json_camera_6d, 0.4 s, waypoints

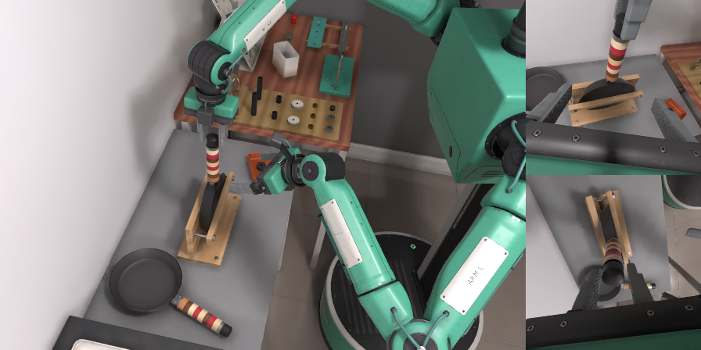R -117 -86 1131, -6 67 74, 96 25 -15, 37. L -28 -9 1125, -71 1 70, 56 -60 57, 110. Base. Camera 1145, 6 -67 -74
{"right": {"position": [-0.117, -0.086, 1.131], "rotation": [0.282, -0.704, 0.652, 0.958, 0.249, -0.145], "gripper": 0.037}, "left": {"position": [-0.028, -0.009, 1.125], "rotation": [-0.426, -0.800, -0.424, 0.558, -0.601, 0.573], "gripper": 0.110}, "base": [0.000, 0.000, 0.000]}

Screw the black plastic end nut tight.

{"right": {"position": [-0.117, -0.087, 1.131], "rotation": [-0.202, -0.734, 0.648, 0.978, -0.112, 0.178], "gripper": 0.037}, "left": {"position": [-0.028, -0.008, 1.125], "rotation": [-0.426, -0.800, -0.422, 0.559, -0.600, 0.573], "gripper": 0.110}, "base": [0.000, 0.000, 0.000]}
